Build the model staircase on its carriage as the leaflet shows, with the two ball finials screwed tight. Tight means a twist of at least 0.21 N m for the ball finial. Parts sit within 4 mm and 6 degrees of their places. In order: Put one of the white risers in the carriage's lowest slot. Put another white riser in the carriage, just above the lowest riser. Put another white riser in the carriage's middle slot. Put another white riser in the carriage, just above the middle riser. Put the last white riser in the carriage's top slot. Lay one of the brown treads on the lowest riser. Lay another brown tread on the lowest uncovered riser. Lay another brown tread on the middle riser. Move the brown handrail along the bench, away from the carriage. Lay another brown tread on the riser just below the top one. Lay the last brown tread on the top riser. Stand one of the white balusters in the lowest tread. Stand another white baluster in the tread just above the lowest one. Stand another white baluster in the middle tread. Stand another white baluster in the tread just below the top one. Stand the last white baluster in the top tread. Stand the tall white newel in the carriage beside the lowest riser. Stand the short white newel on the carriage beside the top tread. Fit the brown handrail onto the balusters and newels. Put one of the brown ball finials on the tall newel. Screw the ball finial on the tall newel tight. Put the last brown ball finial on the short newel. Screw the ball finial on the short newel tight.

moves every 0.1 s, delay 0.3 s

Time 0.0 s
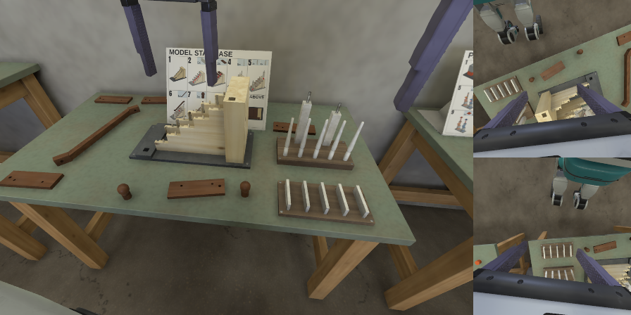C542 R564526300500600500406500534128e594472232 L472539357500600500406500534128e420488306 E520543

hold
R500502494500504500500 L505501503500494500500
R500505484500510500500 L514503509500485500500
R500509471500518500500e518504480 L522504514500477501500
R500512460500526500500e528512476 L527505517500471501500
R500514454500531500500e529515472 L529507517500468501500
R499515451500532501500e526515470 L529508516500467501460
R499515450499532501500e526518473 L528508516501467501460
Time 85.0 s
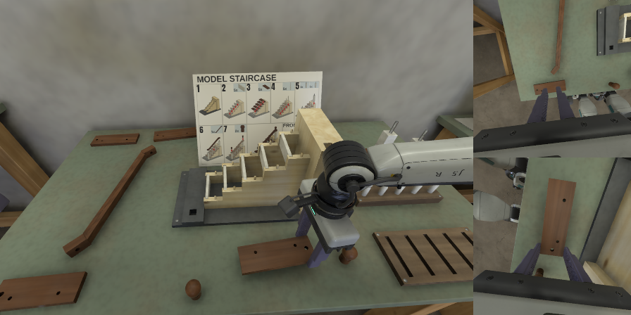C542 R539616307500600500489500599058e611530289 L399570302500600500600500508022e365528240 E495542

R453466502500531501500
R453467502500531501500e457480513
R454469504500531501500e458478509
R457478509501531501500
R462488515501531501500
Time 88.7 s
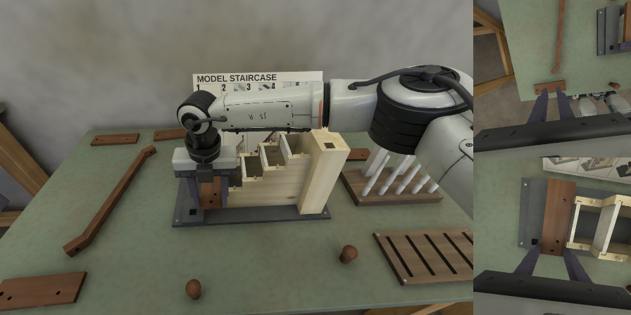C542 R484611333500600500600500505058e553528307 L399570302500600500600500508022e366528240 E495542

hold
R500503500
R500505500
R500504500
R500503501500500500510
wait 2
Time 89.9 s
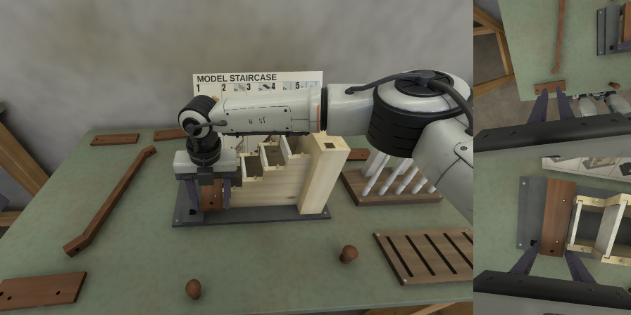C542 R484613333500600500600500505068e553529307 L399570302500600500600500508022e366528240 E495542

R501476500
R504476500500501500516
R509474499500503500500
R516472498500505500500
R531469497500510500500
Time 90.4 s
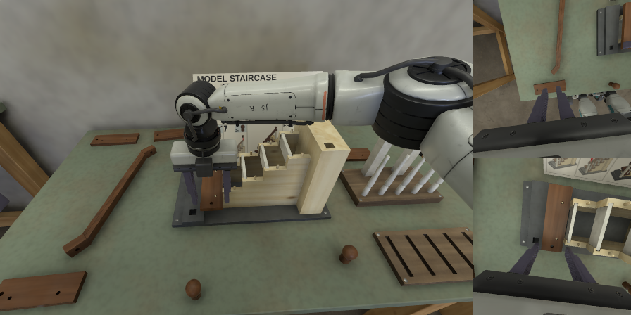C542 R485605333500600500600500505068e554525307 L399570302500600500600500508022e366528240 E495542

R543466496500514500500
R551465495499515500500
R553464494499516500500
R554463494499517499500e547479481
R554463494499517499500e544481478
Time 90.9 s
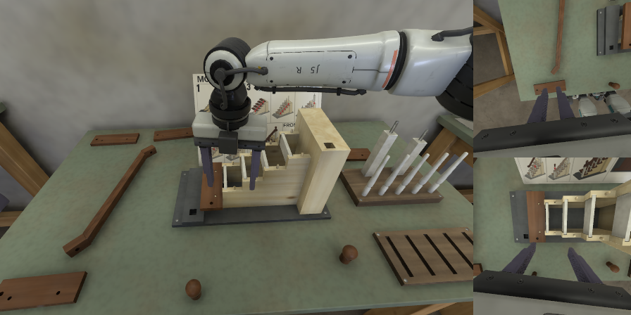C542 R500588332499600501599501487084e568516305 L399570302500600500600500508022e366528240 E495542

R554464495499516499500e542485476
R554464495499516499500
R555463495499517499500
R555464495499518500500
R557469499499519500500
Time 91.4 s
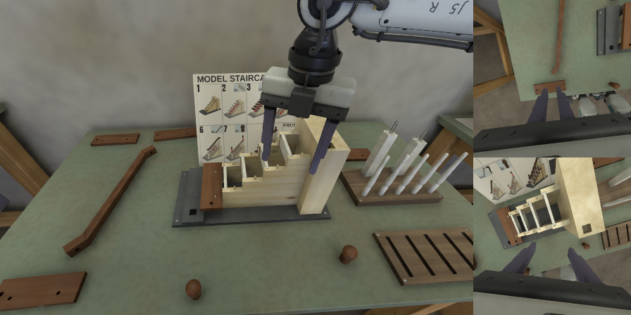C542 R530568329499600501591501458084e594506294 L399570302500600500600500508022e366528240 E495542

R558477505499521499500
R556495517499524499500
R551514528500525499500
R539533535500523499500e505512501
R527544538500521499500e497512509
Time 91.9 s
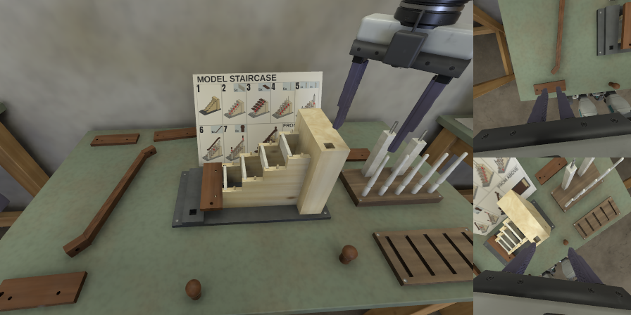C542 R560552329499600501569501428084e613504280 L399570302500600500600500508022e365528240 E495542

R519549540500519499500
R516551540500517499500
R515552540501516499500
R514552540501516499500
R513549539501516499500
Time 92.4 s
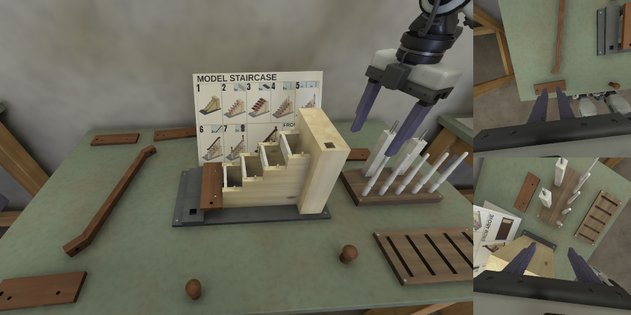C542 R577572348499600499535500406084e614511282 L399570302500600500600500508022e366528240 E495542

R512546535501514500500
R509535527501511500500
R506523518501507499500
R502511510502503499500
hold
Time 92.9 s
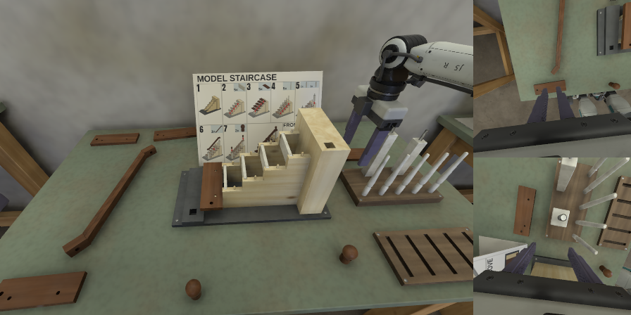C542 R585598367499600499507499400084e603523294 L399570302500600500600500508022e366528240 E495542

hold
hold
hold
hold
B504500500
B517500500
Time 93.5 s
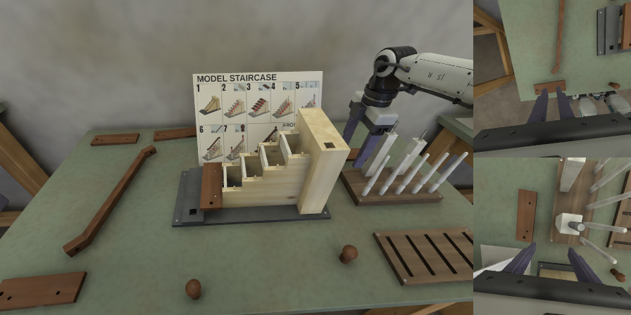C542 R586602371500600500502500400084e599526297 L399570302500600500600500508022e366528240 E495542

B532500500
R500503502 B544500500
B548500500
B542500500
B529500500
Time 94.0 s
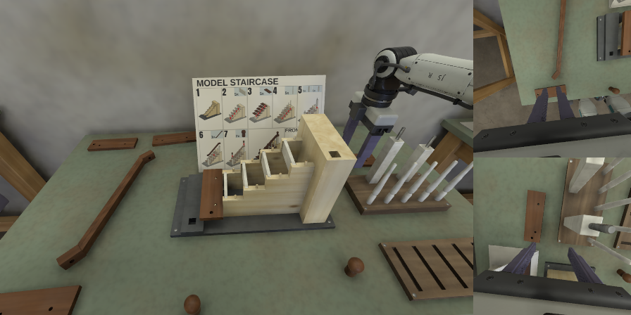C542 R586602371500600501502501400084e600526295 L399570302500600500600500508022e366528238 E495542

B512500500
hold
hold
hold
hold
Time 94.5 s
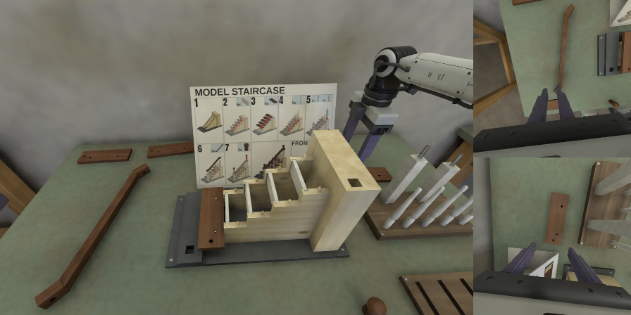C542 R586602371500600500502500400084e599526297 L399570302500600500600500508022e366528240 E495542

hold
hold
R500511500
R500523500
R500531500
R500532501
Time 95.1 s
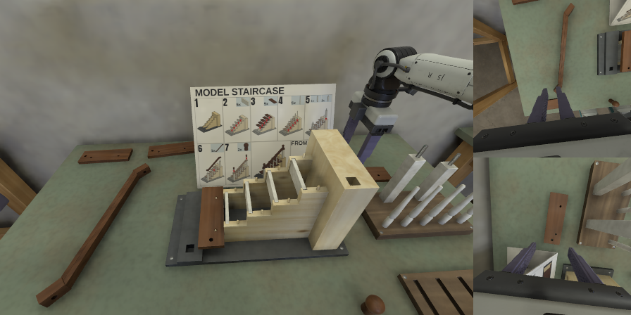C542 R586602371500600500502500400084e599527297 L399570302500600500600500508022e366528240 E495542

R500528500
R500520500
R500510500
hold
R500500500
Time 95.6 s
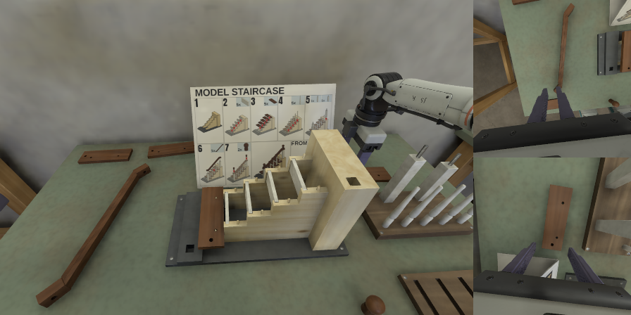C542 R586617371500600500502500400084e598534298 L399570302500600500600500508022e366528240 E495542

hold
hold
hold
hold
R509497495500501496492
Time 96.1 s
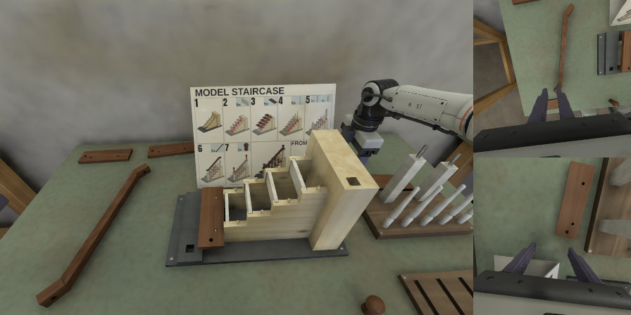C542 R586619371500600500502500400084e598535298 L399570302500600500600500508022e366528240 E495542

R518494489500502493500
R525492485500503490500
R527493484500504489500
R518501488500503492500
R508509494
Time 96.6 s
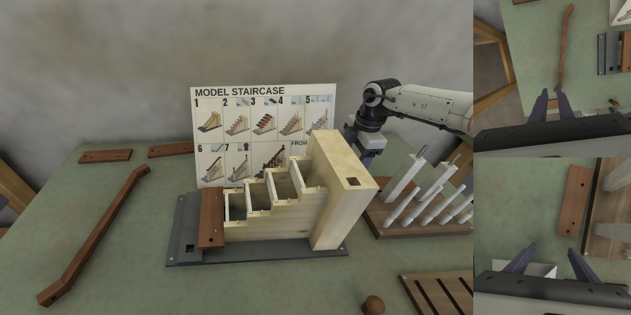C542 R590618369505600501501501400078e601533297 L399570302500600500600500508022e366528240 E495542

R503508498499500499500
R501503500
hold
hold
hold
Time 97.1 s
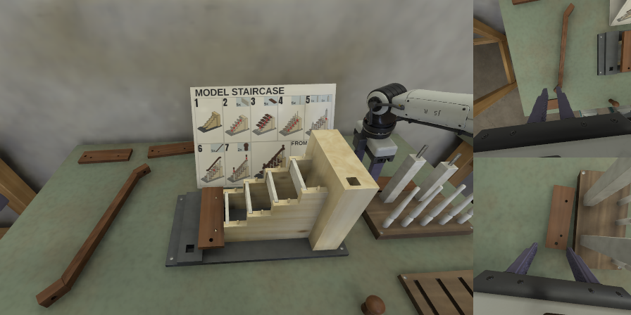C542 R598619364517599500497500400076e605531294 L399570302500600500600500508022e366528240 E495542

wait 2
R503500498
R506500495
R508499495
R507499496
R504500497
hold
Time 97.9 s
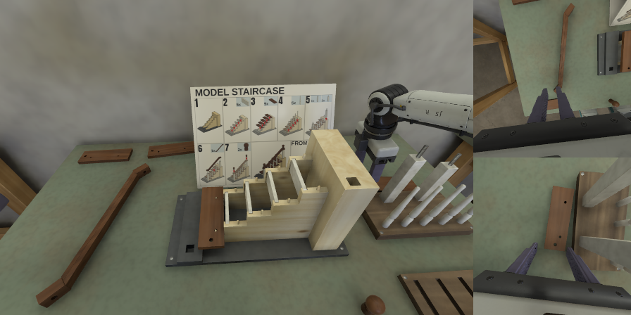C542 R599619363517599500497500400076e606531293 L399570302500600500600500508022e366528240 E495542

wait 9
R500501499
R501503499
R501505499
R501507499
R500507499
R500507498
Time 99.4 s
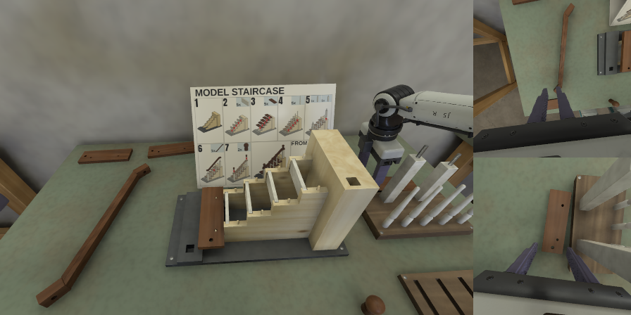C542 R601619361517599500497500400075e608531292 L399570302500600500600500508022e366528240 E495542

R500507498
R501507498
R501507498
R501507498
R500500500
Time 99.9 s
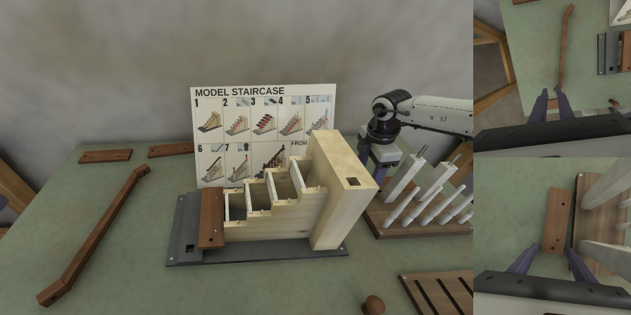C542 R601621361517599500497500400075e608532292 L399570302500600500600500508022e366528240 E495542

R500498499
hold
hold
hold
hold
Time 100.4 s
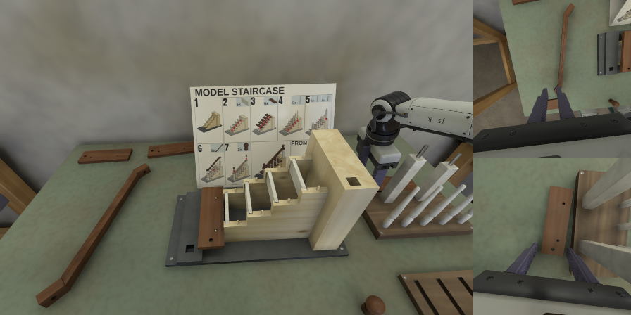C542 R601623361517599500497500400075e607533292 L399570302500600500600500508022e366528240 E495542

R500499498
R500498498
R500495498499501499500
R500491497
R500488497
R500489497498500500500
R500492497
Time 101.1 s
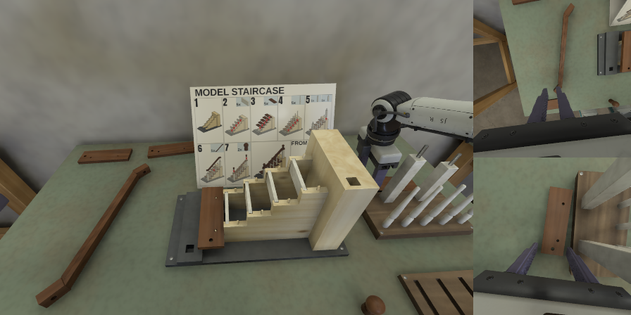C542 R601622361518598501497501400075e608532292 L399570302500600500600500508022e365528240 E495542

hold
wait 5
R500498497
R500500497
R500502496
R500505496
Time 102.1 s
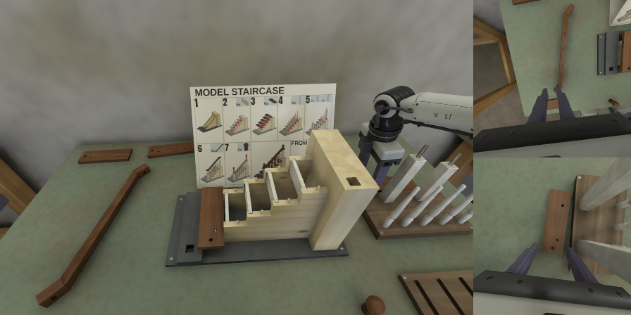C542 R601619361517598501497501400074e608531291 L399570302500600500600500508022e365528240 E495542

R500507496498501500500
R500500499500500500500
R500498498499500500500
hold
hold
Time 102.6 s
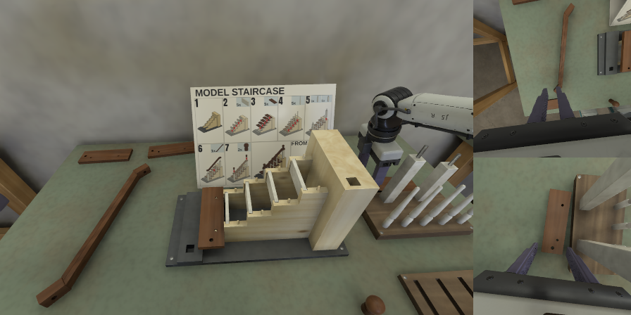C542 R601620361518598500497500400074e608531292 L399570302500600500600500508022e366528240 E495542

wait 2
R500498497498501500500
hold
R500496496
R501495496498501500500
R501495496
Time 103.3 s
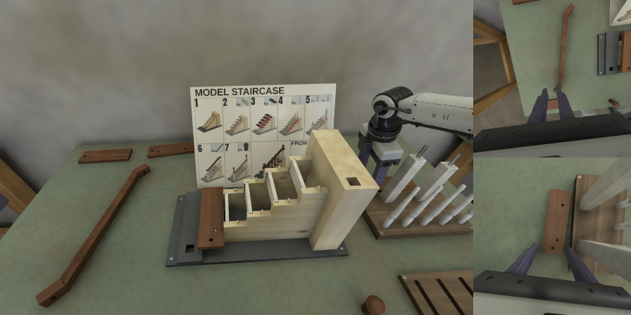C542 R601620361518598500497500400074e608531292 L399570302500600500600500508022e365528240 E495542

hold
hold
hold
hold
hold
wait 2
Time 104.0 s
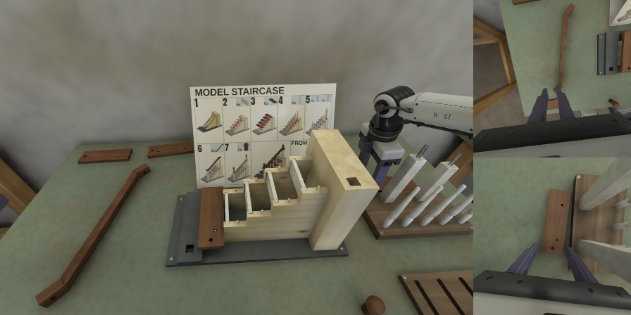C542 R601619361517599500496501400074e608531291 L399570302500600500600500508022e365528240 E495542

R500499495
R500501495
R500503495
R500505495497500500500
R500500500500500500500
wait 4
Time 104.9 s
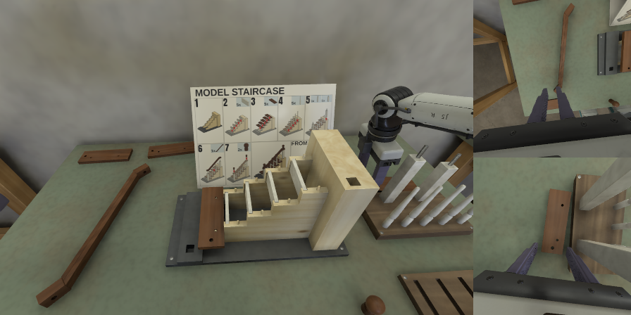C542 R601620361518598500497500400075e608531292 L399570302500600500600500508022e366528240 E495542

hold
hold
hold
R500499498
R500498498499500500500
R500497498
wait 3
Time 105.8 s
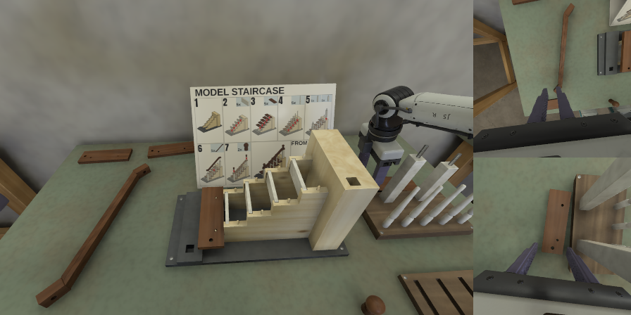C542 R601619361517598500497501400075e608531291 L399570302500600500600500508022e365528240 E495542

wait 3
R500499498
R500501498
R500503498498500500500
R500505497
R500507497
R500500500500500500500
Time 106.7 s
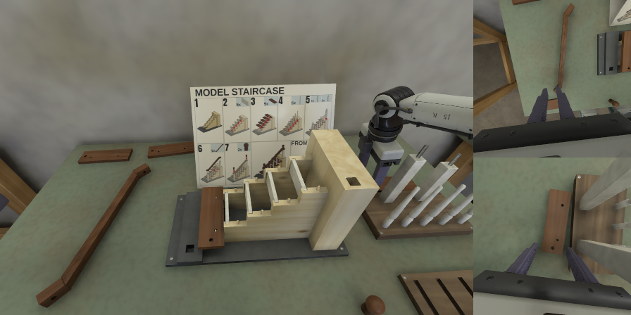C542 R601619361517598500497501400075e608531292 L399570302500600500600500508022e366528240 E495542

R500499499
hold
hold
hold
hold
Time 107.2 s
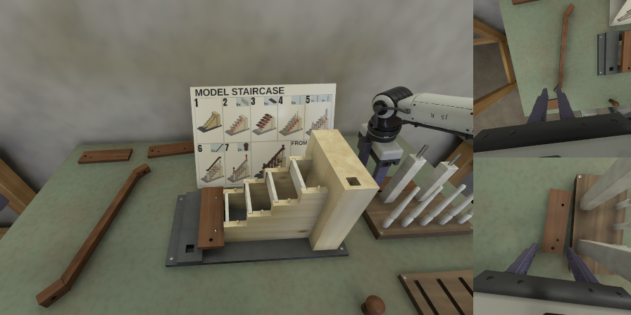C542 R601620361517598500497500400075e608532292 L399570302500600500600500508022e366528240 E495542

R500499498499500500500
hold
R500497497
R501495497498501500500
hold
R500495497
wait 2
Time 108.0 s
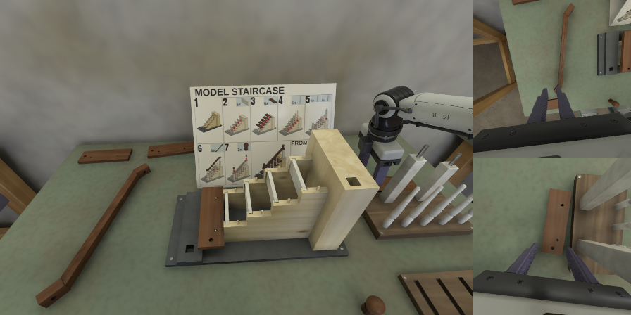C542 R601620361517599499497500400074e608531291 L399570302500600500600500508022e365528240 E495542

hold
hold
hold
R500496497498500500493
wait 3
R500497497
hold
hold
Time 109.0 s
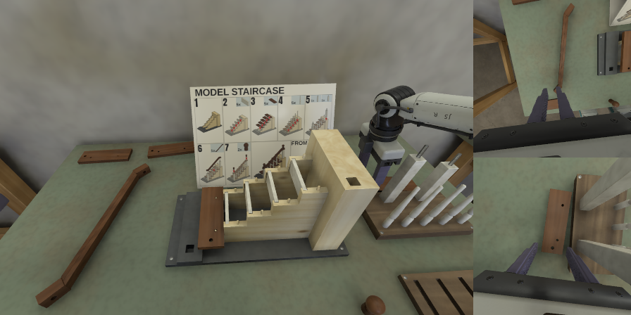C542 R601619361517599500497500400073e608531291 L399570302500600500600500508022e365528240 E495542

hold
hold
hold
R500500501
hold
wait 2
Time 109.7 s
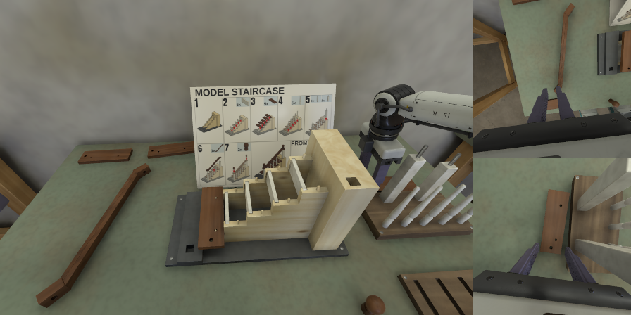C542 R601619360517599498497499400067e608531292 L399570302500600500600500508022e366528240 E495542

hold
R500503501
R500505501
R499505500
R500504500
R500505501
R500505501
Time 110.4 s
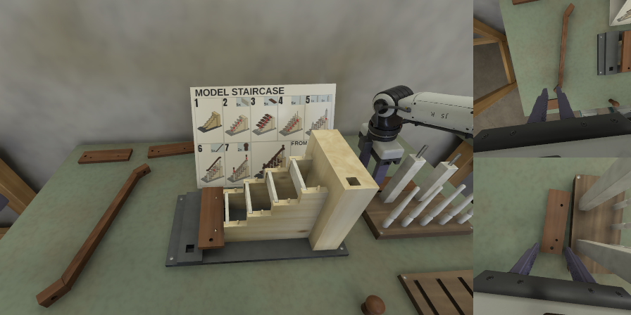C542 R601620361517599498497499400067e607532292 L399570302500600500600500508022e366528240 E495542

R500504501501500500500
R500504501
R500505500
R500504500
hold
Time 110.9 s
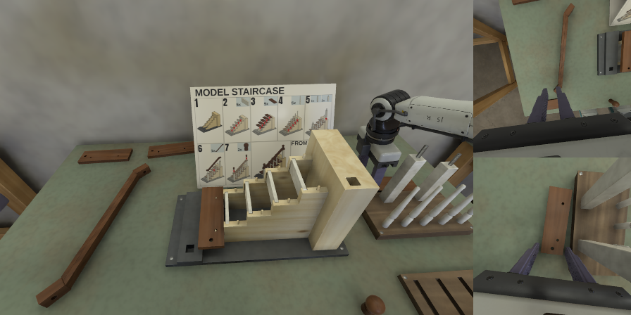C542 R601622361517599499497499400067e607533293 L399570302500600500600500508022e366528240 E495542

hold
R500500500500500500460
R500500500500500500460
R500500500500500500460
hold
R500500500500500500460
R500500500500500500490
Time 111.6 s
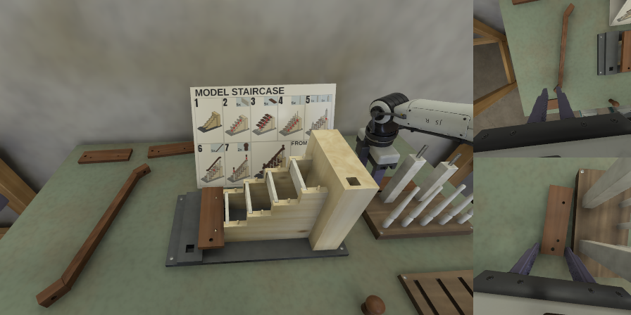C542 R601624361517599499497500400067e607534293 L399570302500600500600500508022e366528240 E495542

R500500500500500500490
R500500500500500500490
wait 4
R499490500500499500500
R495478500500497500500
R486463501500492500500
R477453501500487500500
R473445501500484500500
R471442501499482500500
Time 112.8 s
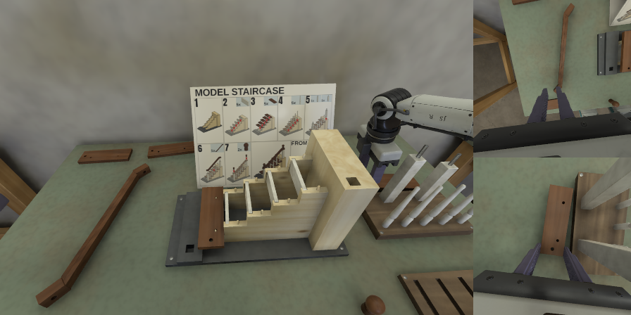C542 R600619361517599500499500400058e608532292 L399570302500600500600500508022e366528240 E495542

R469441501499481500500
R468441500500481500500e490473501
R469441500500482500500e486472502
R468442500499482500500
R464446496499480500500
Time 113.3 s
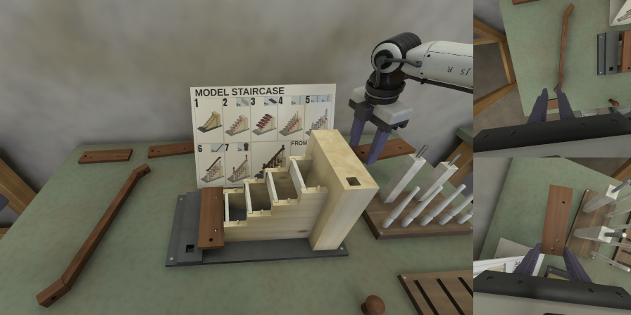C542 R585590362516599505529500404058e607519291 L399570302500600500600500508022e366528240 E495542

R459451491500478500500
R453462482500477500500
R448474474500476500500
R446490468500477501500
R448503463500479501500
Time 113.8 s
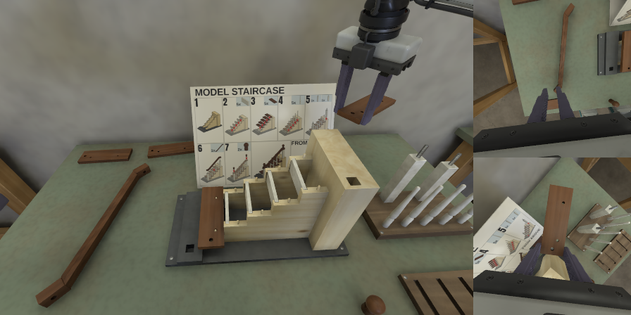C542 R566559360513599510563500422058e598505292 L399569302500600500600500508022e366528240 E495542

R449513460499480501500e494496502
R450518459499481501500
R450520459499482501500
R450521459499482501500
R451521459499482501500
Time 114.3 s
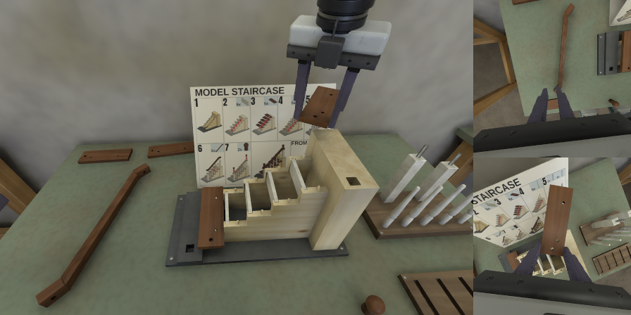C542 R537555342508599515590500456058e594501292 L399570302500600500600500508022e366528240 E495542

R452521460500482501500
R455523463500483501500
R461527467499485500500
R473533478499491501500e478507508
R486539489500495501500e488514508
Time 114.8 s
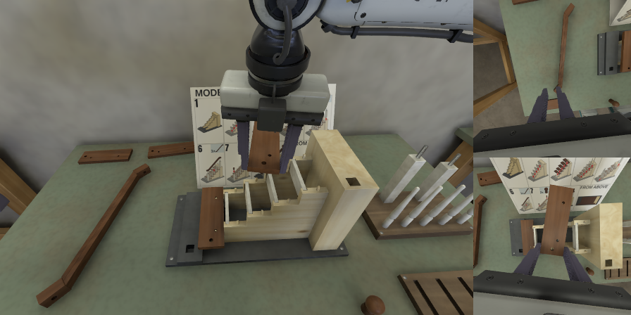C542 R510566320502599517599500489058e583501297 L399570302500600500600500508022e366528240 E495542

R496542496e494518508
R500543499
R500535500
R500525500
R500513500
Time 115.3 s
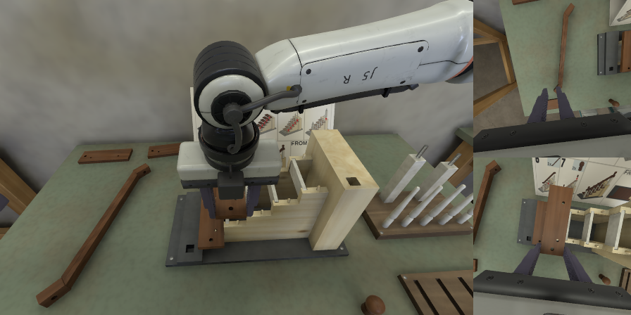C542 R498585309499599516600500506058e573507302 L399570302500600500600500508022e366528240 E495542

hold
R500500500
hold
hold
hold
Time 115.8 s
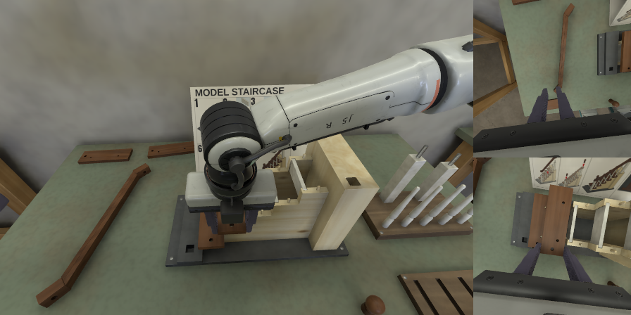C542 R498597309499599516600500505058e571513304 L399570302500600500600500508022e366528240 E495542

hold
R502503500
R504506500501500500500
R503506499
R501504500
hold
R500501501
hold
R499501500
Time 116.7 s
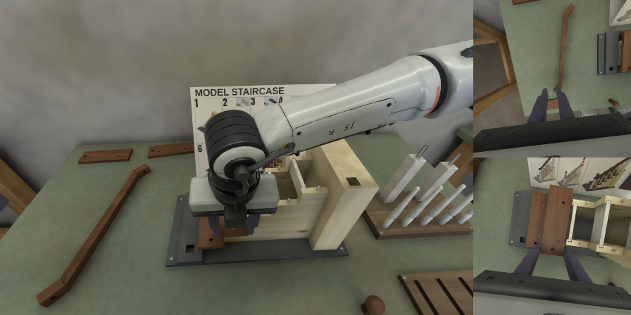C542 R499599309499599517600500505058e572514304 L399570302500600500600500508022e366528240 E495542

R499501499
hold
R501500499
hold
R501501500
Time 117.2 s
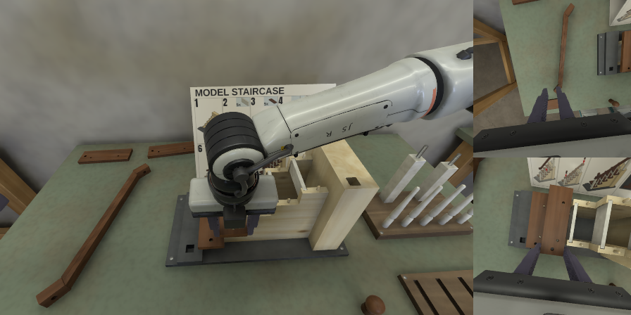C542 R499600309499599517600500505058e572514305 L399570302500600500600500508022e366528240 E495542

R500502500
hold
hold
R500500500
hold
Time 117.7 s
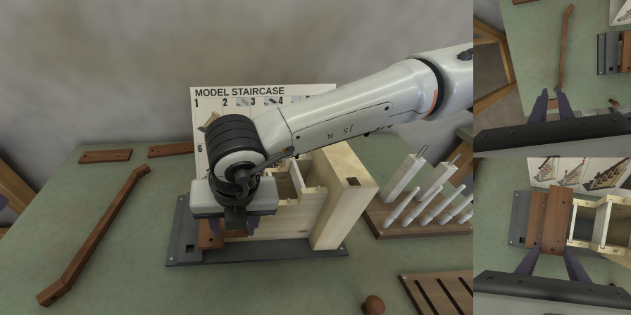C542 R499601309499599517600500505058e572515305 L399570302500600500600500508022e366528240 E495542

hold
R500502500
R500505500
R500505500
R500503500500500500510
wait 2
